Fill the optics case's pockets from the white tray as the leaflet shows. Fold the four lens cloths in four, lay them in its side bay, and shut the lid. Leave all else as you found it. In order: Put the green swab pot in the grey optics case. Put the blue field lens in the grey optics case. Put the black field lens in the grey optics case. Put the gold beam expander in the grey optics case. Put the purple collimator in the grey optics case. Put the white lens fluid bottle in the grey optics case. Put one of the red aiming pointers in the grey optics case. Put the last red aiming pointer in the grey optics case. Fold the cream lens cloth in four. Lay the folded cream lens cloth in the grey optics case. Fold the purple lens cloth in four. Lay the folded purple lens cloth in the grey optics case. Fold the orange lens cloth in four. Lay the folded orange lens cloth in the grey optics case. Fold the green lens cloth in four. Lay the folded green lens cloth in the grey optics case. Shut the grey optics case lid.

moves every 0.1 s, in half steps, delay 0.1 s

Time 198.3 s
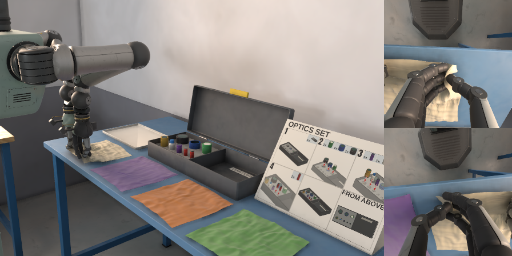C519 R393657635500600500438500578000t500498642i523499643m500514648r477499643e450550608 L371656664500600500438500578000t500505642i523491645m500489647r477493645e336550718

L499498498
hold
hold
R504494502500500503500 L504494502498500501500
R509486505498500504500 L508486507497500502500e494482502
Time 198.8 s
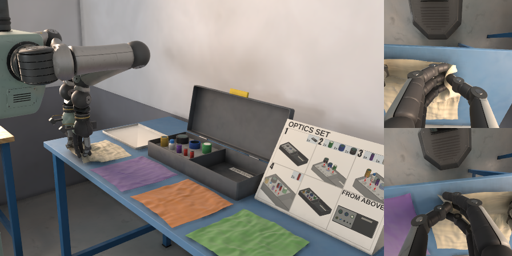C519 R393656635499600500437500578000t500498642i523499643m500514648r477499643e451550607 L371656665499600499438500578000t500505642i523491645m500489647r477493645e336549718

R516480511496500505500 L513478513496500505500
R522476516495500506500 L515476516495500506500
R524474514495500506500 L518474517495500506500m500506498
R524472514495500506500 L517472519495500506500
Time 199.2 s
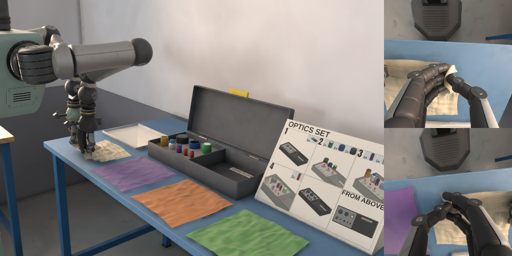C519 R397651638495600496438500578000t500498642i523499643m500514648r477499643e454547603 L374651668495600495438500578000t500505642i523491645m500488647r477493645e334545719

R522472516494500505500 L517472519495500506500
R523474517494500505500 L516474518495500509500
R525474516493500508500 L517474519495500509500
R527478515493500508500 L519478521495500506500
